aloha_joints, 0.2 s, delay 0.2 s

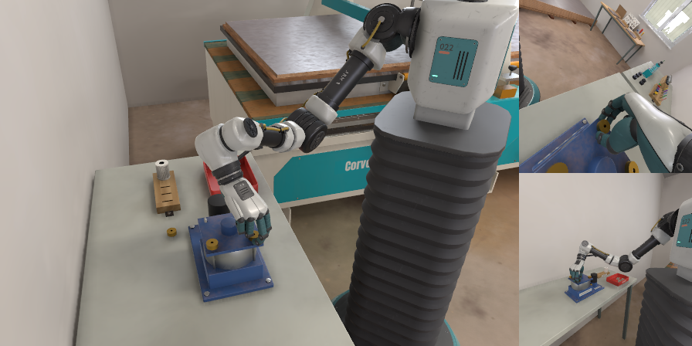R joints 31 23 85 59 -101 -62, 508 -284 140, 0 1 -100, 31 95 1, 18, tips 16 30 124, 24 63 125, 6 63 125, -10 41 63, -21 39 57. Torso joints 457. Base. Camera 1114 103 754, -72 -44 -53, -52 86 -1
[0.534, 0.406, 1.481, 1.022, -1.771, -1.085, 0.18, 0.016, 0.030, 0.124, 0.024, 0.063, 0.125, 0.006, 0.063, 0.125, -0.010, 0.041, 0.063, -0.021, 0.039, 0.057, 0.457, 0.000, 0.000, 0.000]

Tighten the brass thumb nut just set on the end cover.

[0.311, 0.348, 1.796, 0.611, -1.488, -0.339, 0.03, 0.018, 0.061, 0.111, 0.021, 0.048, 0.119, 0.005, 0.049, 0.118, -0.010, 0.041, 0.060, -0.020, 0.040, 0.054, 0.457, 0.000, 0.000, 0.000]
